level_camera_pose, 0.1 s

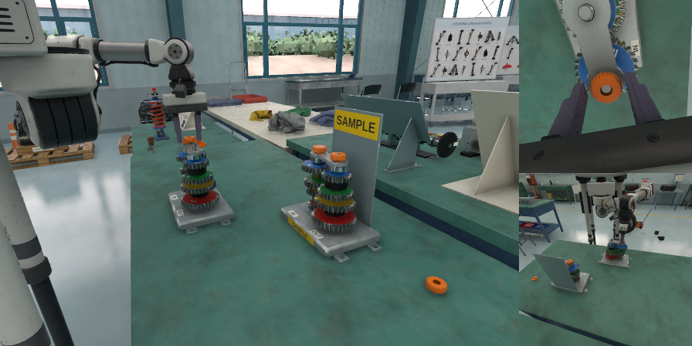R -205 182 805, 0 100 0, -93 0 -38, 43. Base. Camera 389, -1 35 94, 100 3 0
R449545451500600500407500462043 B500500500

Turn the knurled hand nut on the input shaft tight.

R449545451501600499440500420043
